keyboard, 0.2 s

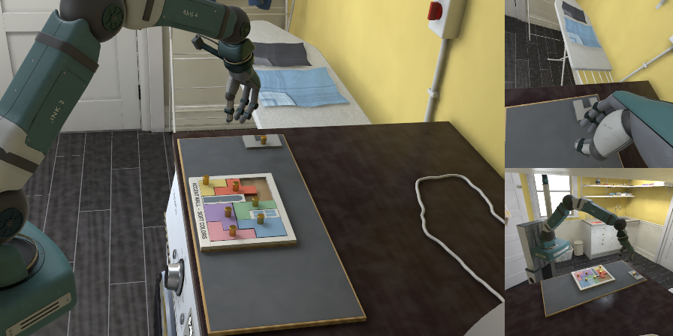R -5 650 1253, -22 95 -20, 64 30 71, 20, tips 15 29 124, 24 64 125, 6 64 125. Base. Camera 1809, 3 53 85, 100 -5 0

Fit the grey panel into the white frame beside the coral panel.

> d6 f1 w4 e1
